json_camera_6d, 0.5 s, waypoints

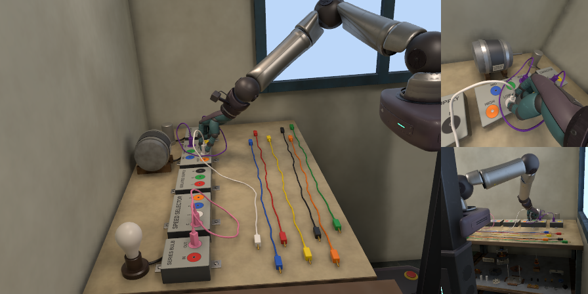R -49 1 1308, -19 97 12, -71 -22 67, 1, tips 16 36 124, 16 59 126, 6 45 63, -10 43 56, -22 42 51. Base. Camera 580, -8 -91 -40
{"arm": {"position": [-0.049, 0.001, 1.308], "rotation": [-0.681, -0.042, -0.731, -0.708, -0.220, 0.671], "gripper": 0.001, "thumb": [0.016, 0.036, 0.124], "index": [0.016, 0.059, 0.126], "middle": [0.006, 0.045, 0.063], "ring": [-0.010, 0.043, 0.056], "little": [-0.022, 0.042, 0.051]}, "base": [0.000, 0.000, 0.000]}

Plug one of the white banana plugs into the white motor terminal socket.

{"arm": {"position": [-0.049, 0.002, 1.307], "rotation": [-0.681, -0.041, -0.731, -0.708, -0.217, 0.672], "gripper": 0.011, "thumb": [0.015, 0.028, 0.125], "index": [0.015, 0.066, 0.125], "middle": [0.006, 0.042, 0.068], "ring": [-0.010, 0.041, 0.062], "little": [-0.022, 0.041, 0.054]}, "base": [0.000, 0.000, 0.000]}
